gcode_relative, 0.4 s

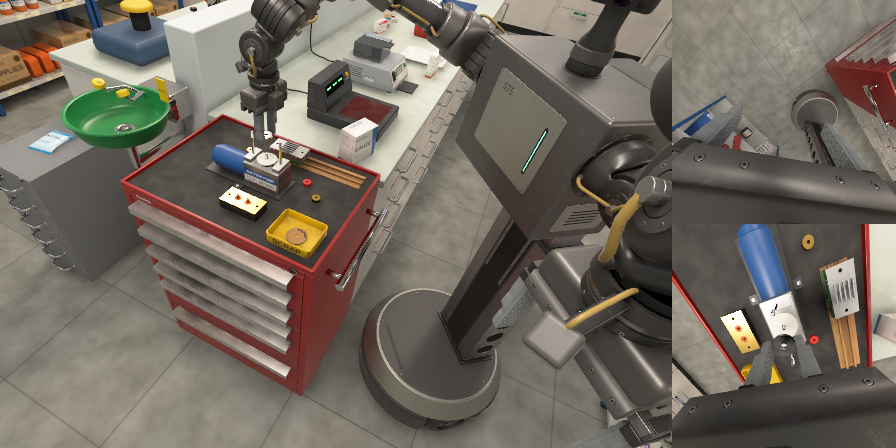R 614 -245 1058, 0 0 -100, -71 -71 0, 31. L 421 478 1256, 0 0 -100, 0 -100 0, 110. Camera 664 564 1576, -22 -66 -72, -97 21 10

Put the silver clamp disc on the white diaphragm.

T1 G91 G1 X1.4 Y-1.8 Z-34.0 A0.1 B0.3 C5.1 S0.0
T2 G91 G1 X0.1 Y0.0 Z0.0
